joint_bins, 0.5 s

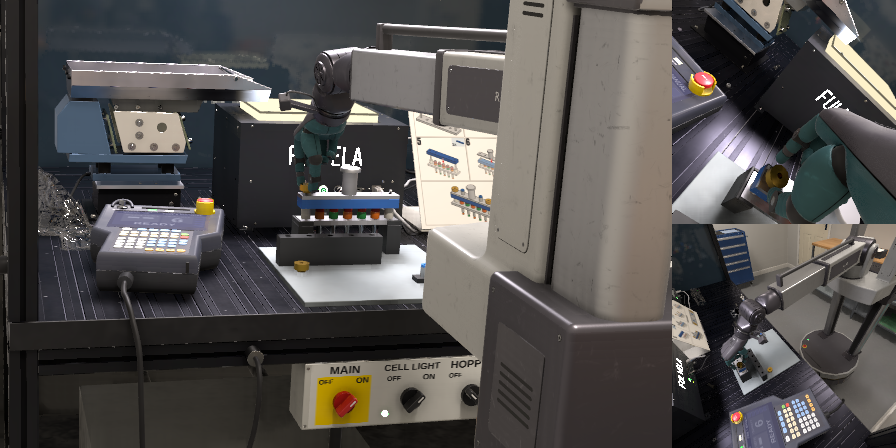R joints -10 87 228 -8 -51 13, 855 144 132, 0 0 -100, 100 0 0, 10, tips 11 27 122, 20 69 122, 6 35 81, -9 30 75, -17 32 65. Torso joints 673. Base. Camera -930 640 509, 93 -29 -23, -28 -96 6

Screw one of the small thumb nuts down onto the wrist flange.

128 128 128 128 128 128 0 132 143 126 128 113 125 128 128 128 128 128 128 128 128 128 128 128 128 128
